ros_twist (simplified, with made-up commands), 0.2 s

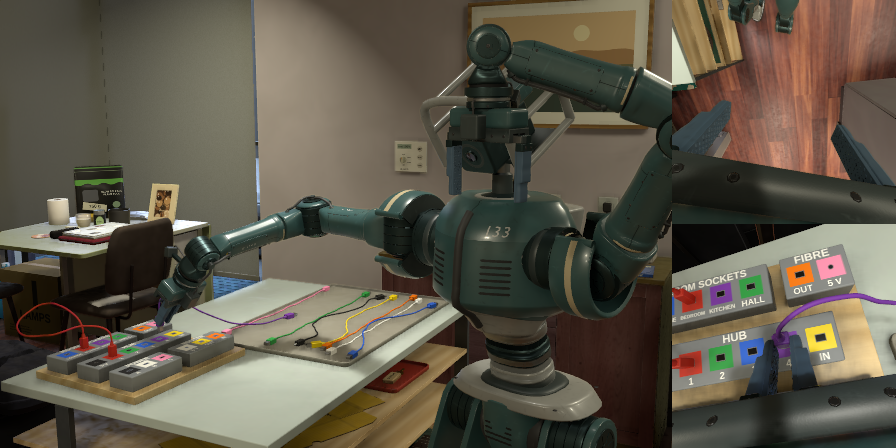R 363 -699 103, 17 -58 -79, -96 -28 0, 14. L 305 178 472, 0 0 -100, 0 100 0, 110. Base. Camera 1267 926 633, -65 -74 -17, -75 67 -1

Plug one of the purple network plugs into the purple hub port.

right_twist: {linear: {x: 0.015, y: -0.005, z: -0.046}, angular: {x: 0.02, y: 0.04, z: -0.04}}
right_gripper: {position: 0.000}
left_twist: {linear: {x: 0.000, y: 0.000, z: 0.000}, angular: {x: 0.00, y: 0.00, z: 0.00}}
left_gripper: {position: 0.110}
cmd_vel: {linear: {x: 0.000, y: 0.000}, angular: {z: 0.00}}
